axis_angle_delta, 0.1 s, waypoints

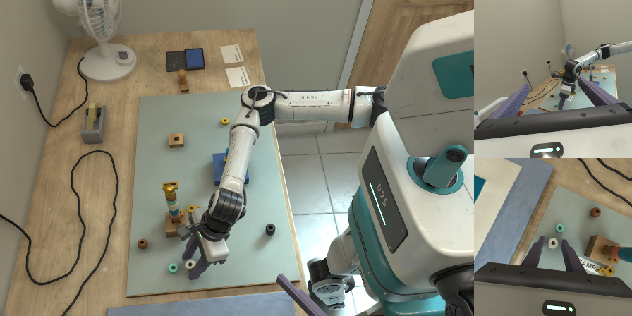R 549 -17 35, 36 9 -93, 26 -97 0, 46. L 424 174 293, 56 -83 -7, -83 -55 -6, 128. Base. Camera 488 386 1015, -7 -60 -80, -99 11 1

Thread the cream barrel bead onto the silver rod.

right position: 0.0 0.0 -0.2; rotation: 0.64 0.27 -0.72 0.7
left position: 0.0 0.0 0.0
base: 0.0 0.0 0.0
